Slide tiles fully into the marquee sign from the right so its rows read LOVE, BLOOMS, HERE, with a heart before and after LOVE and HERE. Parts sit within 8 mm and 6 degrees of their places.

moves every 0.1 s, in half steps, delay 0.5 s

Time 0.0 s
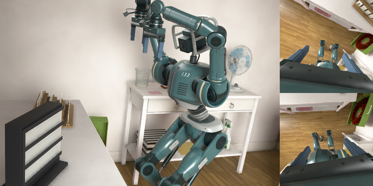C516 R503555676500600501448499585110e519531743 L520561613500600499448500585110e591531609

hold
B502501501
B507505505
B515511511
B523517516
B530522520
B536526525
B541530529
B545534532
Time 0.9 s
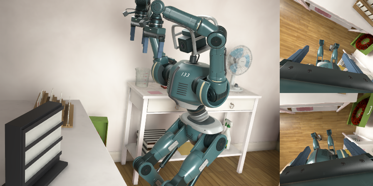C516 R503555674500600500447500585110e518531742 L520560611500600499447500585110e591531607

B548537533
B551538535
B551538536
B552539537
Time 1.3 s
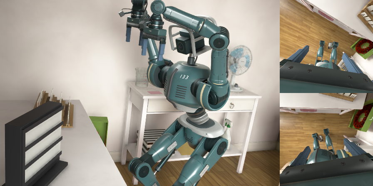C516 R498555653500600500442500581110e510531724 L519560591500600499442500581110e590531594

B550538536
B549537534
B546534532
B541531529
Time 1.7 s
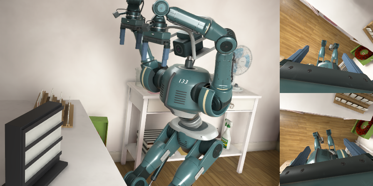C516 R493555619500600501434499575110e498531692 L520561560500600499434500575110e591531571

B535527525
B530522521
B524517516
B516511511
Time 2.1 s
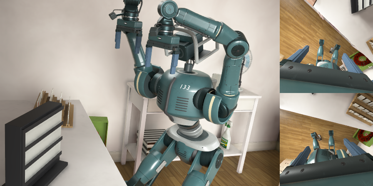C516 R491555584500600501426499568110e489531657 L525561528500600499426500568110e594531546

B508506506
hold
hold
hold
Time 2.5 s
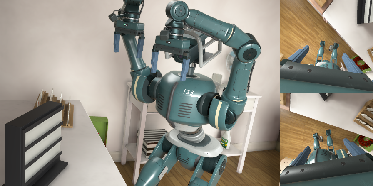C516 R493555560500600501422499562110e484531631 L530561507500600500422500562110e598531529

hold
hold
R500496500 L500496500
R500488500e500488500 L500488500e500488500
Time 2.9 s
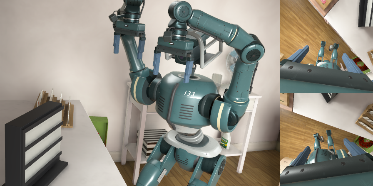C516 R493555555500600501421499561110e484531623 L531561503500600499421500561110e599531524

R500474500e500472500 L500474500e500472500
R500462500e500460500 L500462500e500460500
R500450500e500456497 L500450500e497458500
R500448500e502456496 L500448500e496458501
R500454500e502458499 L500454500e498458501
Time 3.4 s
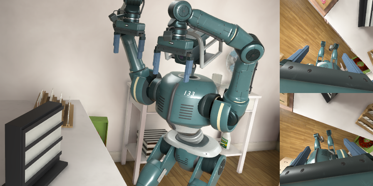C516 R493555556500600500421499561110e484531624 L531560503500600499421500561110e599531524

R500458500e500458500 L500458500e500458500
R500456500e500458500 L500456500e500458500
R500456500e500458500 L500456500e500458500
R500458500e500458500 L500460500e500458500
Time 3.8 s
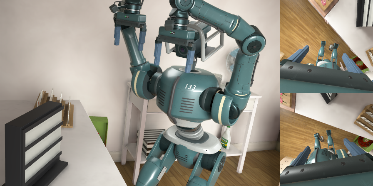C516 R493545556500600500421499561110e484523623 L531551503500600499421500561110e599524524

R500462500e498458501 L500462500e502458499
R500462500e498458501 L500460500e502458499
R500460500e500458500 L500458500e500458500
R500458500e500458500 L500460500e500458500
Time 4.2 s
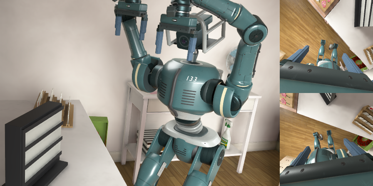C516 R493536556500600501421499561110e484514623 L531541503500600499421500561110e599515524

R500462500e498458501 L500464500e503458500
R500472500e497460505 L500472500e506458498
R500486500e498476504 L500484500e504474499
hold
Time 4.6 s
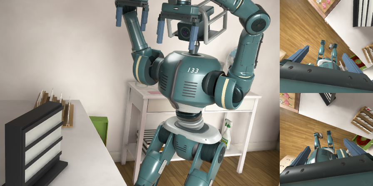C516 R493527556500600501421499561110e484505623 L531533503500600499421500561110e599506524

hold
hold
hold
E496502
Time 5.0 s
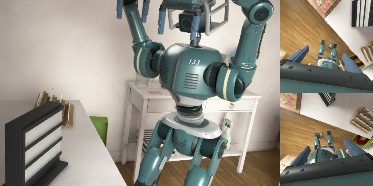C516 R493520556500600501421499561110e484496623 L531526503500600499421500561110e599497524

E477513
E446530
E412549
E387562
E379567
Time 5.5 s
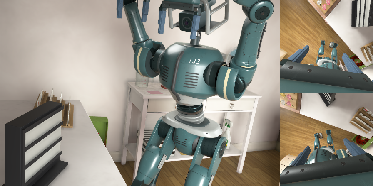C516 R493520556500600501421499561110e484496624 L531526503500600499421500561110e599496524

E388562
E415547
hold
hold
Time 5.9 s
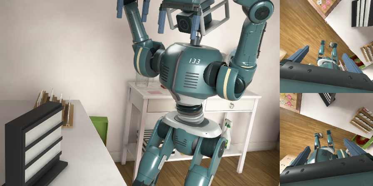C516 R493520556500600501421499561110e484496624 L531526503500600499421500561110e599496524

hold
hold
hold
hold
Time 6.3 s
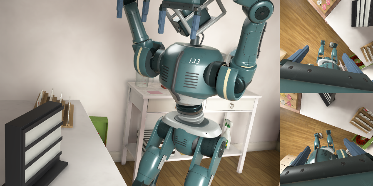C516 R493520556500600501421499561110e484496624 L531526503500600499421500561110e599496524

hold
R485514508500502500460e479510509
R467530520500504500460e453524518
R441554534502512500460e429542533
R423572546504526501460e425550546
R412584553506544501460e426556553
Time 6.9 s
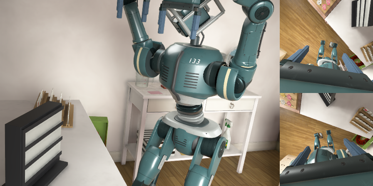C516 R493520556500600501421499561110e484496624 L531526503500600499421500561110e599496524

R407588558510558503460e432562553
R405590558511568506460e441566551
R405590558511574508460e445572547
R407588558511576510460e453570546
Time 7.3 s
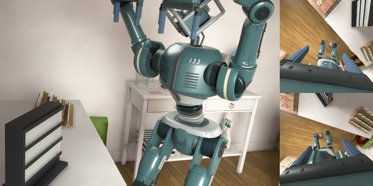C516 R487526560499600501423499564091e475500628 L532526503500600499421500561110e599496524

R407588560511576512500e458574543
R407586558508574513500
R407586558508574513500
R408582556510572515500e477570533
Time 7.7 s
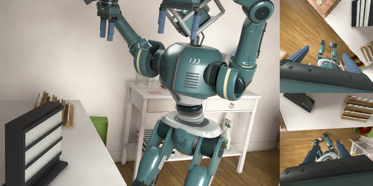C516 R467545571499600507454493589055e460513639 L531526503500600499421500561110e599496524

R408582556510572517500e482564528 L500500500
R408580556508570517500e488558527
R410578556508570519500e491554521
R410576556507568521500
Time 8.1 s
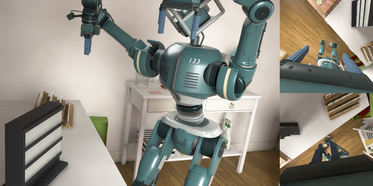C516 R448564584497599515509485599019e451529648 L531526503500600499421500561110e599496524

R408574556507566521500
R408572554507562521500
R410570555505554521500e494534501
R412564553504542517500e492534497
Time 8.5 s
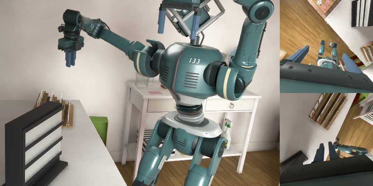C516 R428581596496597523559484579015e448543655 L531526503500600499421500561110e599496524

R417558549502530512500
R432542537501514508500
R452528524499504504500
R472514512
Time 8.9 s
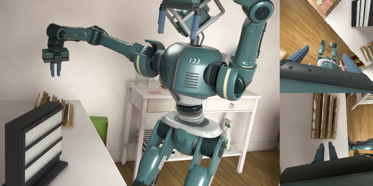C516 R409598608496595530591491541015e447551658 L531526503500600499421500561110e599496524

R485506504500500502500
R492502499
hold
R500500500
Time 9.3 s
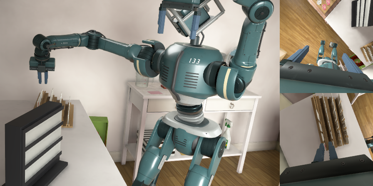C516 R393610619495594534598499519015e445556656 L531526503500600499421500561110e599496524

hold
hold
hold
R500516500
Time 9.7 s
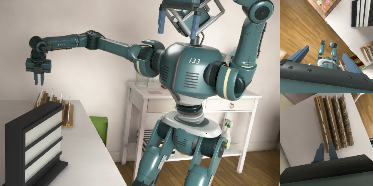C516 R388612620494594534598500518015e445556655 L531526503500600499421500561110e599496524

R500534502
R501550504500498500500e497524504
R502558502
R500558502
R500548500
R500540500
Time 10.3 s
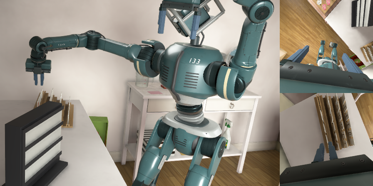C516 R388613620494594534598500518015e445557655 L531526503500600499421500561110e599496524

R500534500
R500520500
hold
hold
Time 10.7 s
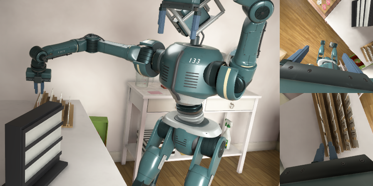C516 R389625621494594534598500519015e444561655 L531526503500600499421500561110e599495524

hold
hold
R500500500500500500485
hold
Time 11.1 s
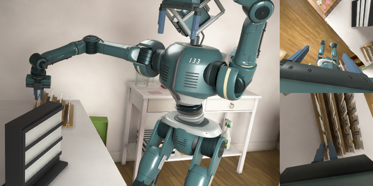C516 R389632621494594534598500519015e444562654 L531526503500600499421500561110e599495524

hold
hold
R500492500
R500476500
R500454498
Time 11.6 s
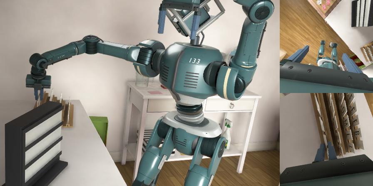C516 R389632621494594533598500519008e444562654 L531526503500600499421500561110e599495524

R503430496500498500500
R519420476497482496500
R545426448489458488500
R562446426484434484500
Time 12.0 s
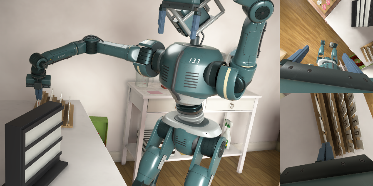C516 R389631621494594533598500519002e444562654 L531526503500600499421500561110e599495524

R567474420480418481500
R565492420478408483500
R563498420477404489500
R563496420476404495500
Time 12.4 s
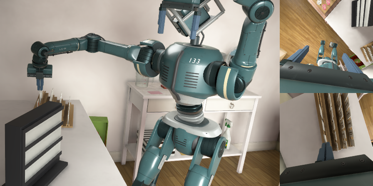C516 R391616617492595531596499528002e445560657 L531526503500600499421500561110e599495524

R565496420478404499500
R565496420479404505500
R565494420478404511500
R565494420478404517500
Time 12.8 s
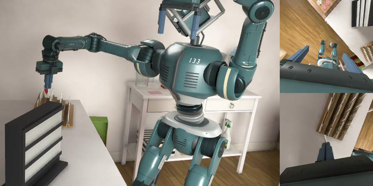C516 R405611601491599512562497579002e446560660 L531526503500600499421500561110e599495524

R563494422479406521500
R561492421480408528500
R563492420481408534500e496490487
R562492415481414536500e489486474
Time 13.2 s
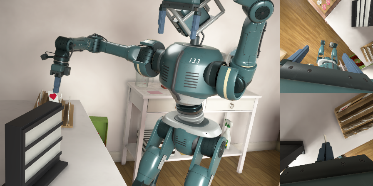C516 R419610584489599489496511599002e447561662 L531526503500600499421500561110e599495524

R559490407483422538500e483480459
R549494404488440531500
R526494411491466519500
R508498428495484509500
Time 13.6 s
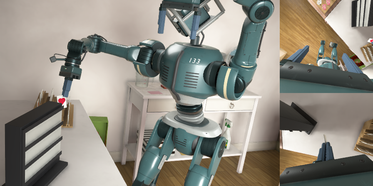C516 R433608567488593466432517571002e447562661 L531526503500600499421500561110e599495524

R496498453
R494498471
R494500483
R497500490
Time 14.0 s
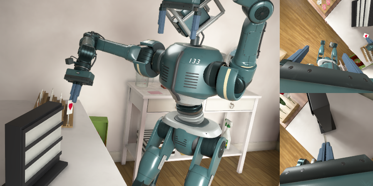C516 R444607548488586450404502527002e443557652 L531526503500600499421500561110e599496524

hold
hold
hold
hold
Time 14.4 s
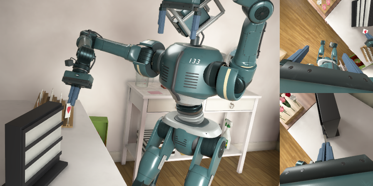C516 R444606538488585448403500523002e441555642 L531526503500600499421500561110e599496524

hold
R499500494
R498500488
R498500488
R497500492
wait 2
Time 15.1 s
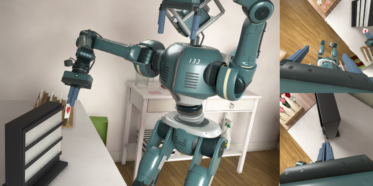C516 R444606537488585448403500523002e441554640 L531526503500600499421500561110e599496524

hold
hold
hold
R499500492
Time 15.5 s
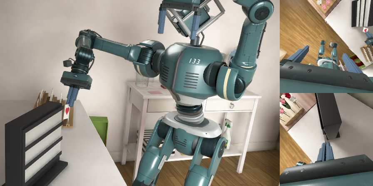C516 R443606535488585448403500523002e440554638 L531526503500600499421500561110e599496524

R498500486
R496500487
R495500493
R496504497
R498508498502500500500
R497508496506500499500
R497502492512500498500
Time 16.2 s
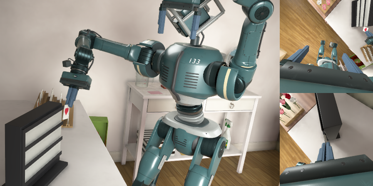C516 R443606534488585448403500523002e440554637 L531526503500600499421500561110e599496524

R496496485519500496500
R496492481525502495500
R497492479523502497500e505472444
R497494477516500498500
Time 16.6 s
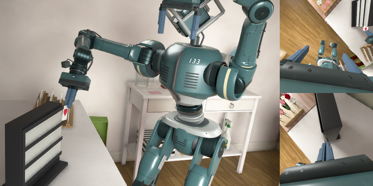C516 R442607533488585449403500523002e440554635 L531526503500600499421500561110e599496524

R498496482
R500498488502500498500
R499500494
hold
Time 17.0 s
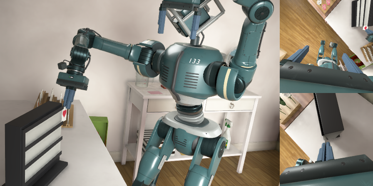C516 R442607530490591460403500523002e440551627 L531526503500600499421500561110e599496524

hold
hold
R502500500500500500513
hold
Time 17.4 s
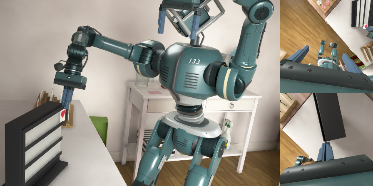C516 R441606526491594467403499523002e441548619 L531526503500600499421500561110e599496524

hold
hold
R501498510
R506494529
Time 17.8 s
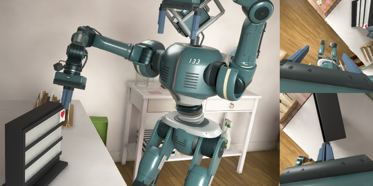C516 R441606526491594467403499523003e441548619 L531526503500600499421500561110e599496524

R507496555500506498500
R499502583503516494500
R487512597510538487500
R477520596517566482500
